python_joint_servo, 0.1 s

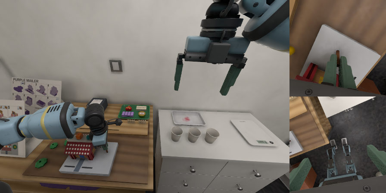R joints 127 18 -72 85 -69 115 -105, 426 -73 441, 0 0 -100, 0 -100 0, 110. L joints 86 58 -83 117 77 -86 -8, 407 275 83, 0 0 -100, -91 -41 0, 6. Torso joints 486. Base. Camera 141 19 580, 82 18 -54, 21 -98 0
right.servo_j([2.217, 0.319, -1.257, 1.485, -1.208, 2.011, -1.832])
right.gripper.move(0.110)
left.servo_j([1.507, 1.020, -1.450, 2.036, 1.350, -1.506, -0.140])
left.gripper.move(0.006)
torso.move(0.486)
base.move(0.000, 0.000, 0.000)

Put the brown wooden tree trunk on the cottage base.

left.servo_j([1.506, 1.020, -1.451, 2.036, 1.349, -1.504, -0.148])
left.gripper.move(0.023)
